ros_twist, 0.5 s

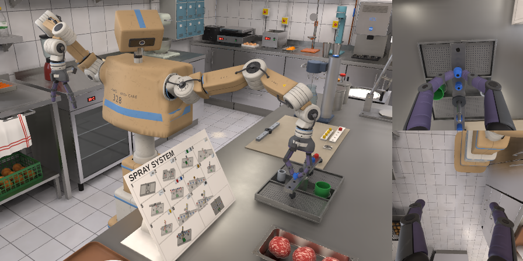R 288 -192 289, 0 0 -100, 0 100 0, 126, tips 0 -74 146, 0 74 147. L 13 768 132, 10 0 -100, -1 -100 0, 12, tips 0 15 145, 0 -13 146. Base. Camera 1123 1075 774, -76 -52 -40, -57 82 1

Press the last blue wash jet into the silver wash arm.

right_twist: {linear: {x: 0.000, y: 0.000, z: 0.000}, angular: {x: 0.00, y: 0.00, z: 0.00}}
right_gripper: {position: 0.126}
right_thumb: {thumb_x: 0.000, thumb_y: 0.000, thumb_z: 0.000}
right_index: {index_x: 0.000, index_y: 0.000, index_z: 0.000}
left_twist: {linear: {x: -0.001, y: -0.002, z: -0.025}, angular: {x: 0.00, y: 0.00, z: -0.03}}
left_gripper: {position: 0.001}
left_thumb: {thumb_x: 0.000, thumb_y: -0.011, thumb_z: -0.007}
left_index: {index_x: 0.000, index_y: 0.012, index_z: -0.013}
cmd_vel: {linear: {x: 0.000, y: 0.000}, angular: {z: 0.000}}
